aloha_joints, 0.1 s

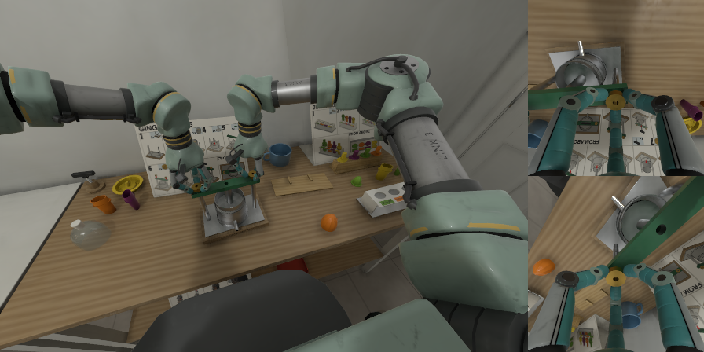R joints 110 24 -108 92 -101 95 -159, 520 -103 209, 0 0 -100, 97 25 0, 26, tips 0 -21 147, 19 11 147, -19 11 146. L joints 117 17 -118 92 -89 84 158, 512 73 209, 0 1 -100, -47 88 0, 26, tips 0 20 148, 19 -11 148, -18 -11 148. Torso joints 404. Base. Head -16 43. Camera 107 -23 594, 70 -20 -69, -27 -96 0
[2.038, 0.302, -2.068, 1.613, -1.548, 1.474, 2.758, 0.18, 0.000, 0.020, 0.148, 0.019, -0.011, 0.148, -0.018, -0.011, 0.148, 1.922, 0.415, -1.892, 1.614, -1.760, 1.666, -2.774, 0.19, 0.000, -0.021, 0.147, 0.019, 0.011, 0.147, -0.019, 0.011, 0.146, 0.404, 0.000, 0.000, 0.000, -0.278, 0.753]

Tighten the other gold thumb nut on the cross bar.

[2.038, 0.302, -2.068, 1.613, -1.548, 1.473, 2.758, 0.06, 0.000, 0.006, 0.141, 0.004, -0.003, 0.139, -0.002, -0.001, 0.138, 1.923, 0.415, -1.892, 1.614, -1.760, 1.667, -2.774, 0.05, 0.000, 0.006, 0.132, -0.013, -0.008, 0.125, 0.013, -0.008, 0.125, 0.404, 0.000, 0.000, 0.000, -0.280, 0.753]
